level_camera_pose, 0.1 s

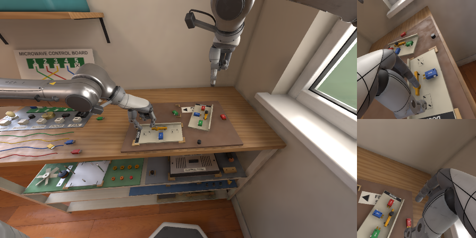R 127 173 424, 0 100 0, 35 0 94, 37, tips 12 13 134, 16 85 136, 7 47 80, -11 43 72. L -135 346 347, 1 100 1, -95 2 -32, 15, tips 15 -28 134, 16 -73 135, 7 -47 80, -11 -43 71. Camera 415, 0 66 75, 100 0 0
R532543356500600500535500594037t500500500i500500500m500500500r500500500 L466586337501600501405502468015t500500500i500500500m500500500r500500500

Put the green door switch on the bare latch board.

R523554360500600500547500589024t501509500i500489499 L456585339500600501409501458015t500499500
